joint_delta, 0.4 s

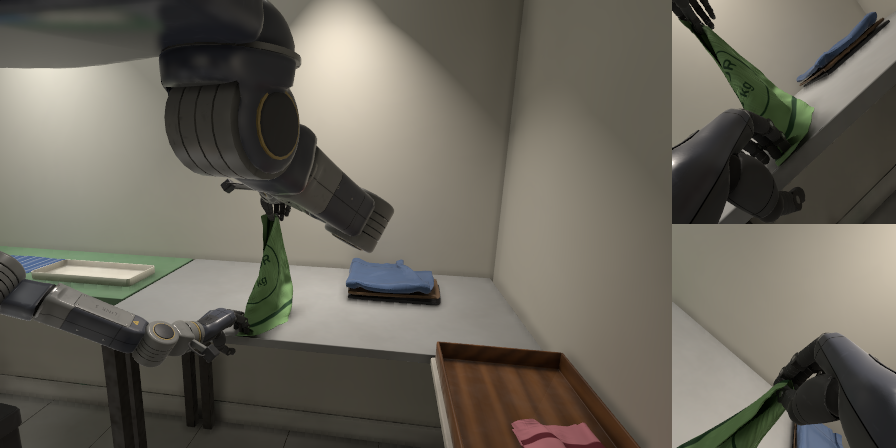R joints 13 64 -72 69 16 -43 49, 697 29 1053, 45 15 -88, 83 29 47, 0, tips 15 51 119, 19 58 126, 3 55 124, -12 51 122, -27 52 109. L joints 47 28 -118 68 -73 -45 120, 513 44 776, 61 -12 -79, -76 20 -62, 42, tips 15 -18 124, 21 -75 125, 4 -75 125, -13 -76 122, -28 -78 109. Torso joints 657. Base. Camera -263 -401 1259, 95 24 -21, 25 -97 2

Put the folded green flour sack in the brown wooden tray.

R500501500498501501499500t504521488i501478490m501492496r500500500l500500500 L496499502494498501504495t500494499i500502500m500500500r500505500l500505500 B500500500
